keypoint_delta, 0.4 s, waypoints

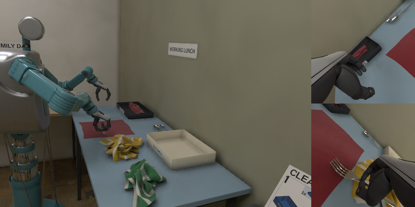R -272 504 1289, 0 100 0, 93 0 38, 0, tips 18 37 106, 19 53 107, 6 44 65. L -365 417 1724, 0 100 0, -93 0 -38, 46, tips 15 -16 124, 21 -78 126, 4 -77 125. Base. Camera 551, 1 24 97, 100 -5 0

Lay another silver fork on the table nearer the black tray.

R521505657497500498505500501t501502499i501498498m500500500 L500500500496501498504501502t500500500i500500500m500500500 B500500500
